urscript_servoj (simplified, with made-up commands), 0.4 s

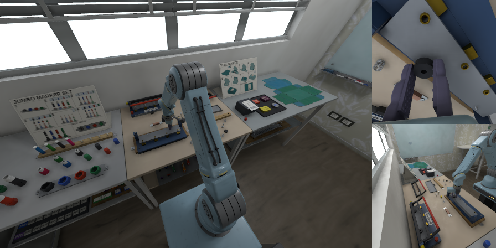R joints -1 38 3 104 -14 44 -69, 568 27 65, 0 0 -100, -89 45 0, 23. Torso joints 530. Head -23 46. Camera 14 153 669, 64 -28 -72, -40 -92 0
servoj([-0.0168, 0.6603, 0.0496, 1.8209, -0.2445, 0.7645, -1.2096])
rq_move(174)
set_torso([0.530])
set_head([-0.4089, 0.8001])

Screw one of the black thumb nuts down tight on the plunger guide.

servoj([-0.2127, 0.6824, -0.2151, 1.7867, 0.0016, 0.8034, -0.5396])
rq_move(205)
set_head([-0.4076, 0.8004])
